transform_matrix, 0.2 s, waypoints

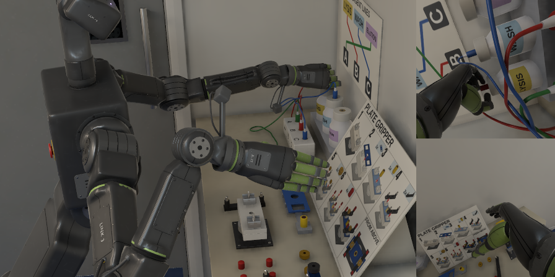R 370 -392 345, 67 51 -54, 63 -77 5, 96, tips 15 -12 123, 21 106 124, 4 106 125, -13 107 122, -28 104 102. L 793 335 159, 74 58 -35, -64 76 -11, 14, tips 17 -27 107, 17 -68 108, 6 -44 73, -10 -40 65, -21 -39 59. Base. Camera -58 -1398 967, 22 86 -46, 96 -28 -6
right matrix: 0.390 0.635 0.667 0.370 0.376 -0.771 0.514 -0.392 0.841 0.050 -0.539 0.345; gripper: 0.096; thumb: 0.015 -0.012 0.123; index: 0.021 0.106 0.124; middle: 0.004 0.106 0.125; ring: -0.013 0.107 0.122; little: -0.028 0.104 0.102
left matrix: -0.203 -0.644 0.738 0.793 -0.304 0.758 0.577 0.335 -0.931 -0.107 -0.350 0.159; gripper: 0.014; thumb: 0.017 -0.027 0.107; index: 0.017 -0.068 0.108; middle: 0.006 -0.044 0.073; ring: -0.010 -0.040 0.065; little: -0.021 -0.039 0.059
base: 0.000 0.000 0.000

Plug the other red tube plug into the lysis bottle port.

right matrix: 0.390 0.635 0.667 0.371 0.377 -0.771 0.514 -0.392 0.841 0.051 -0.539 0.345
left matrix: -0.207 -0.641 0.739 0.792 -0.297 0.761 0.577 0.334 -0.932 -0.100 -0.347 0.160; thumb: 0.017 -0.028 0.107; index: 0.017 -0.069 0.108; middle: 0.006 -0.044 0.074; ring: -0.010 -0.040 0.066
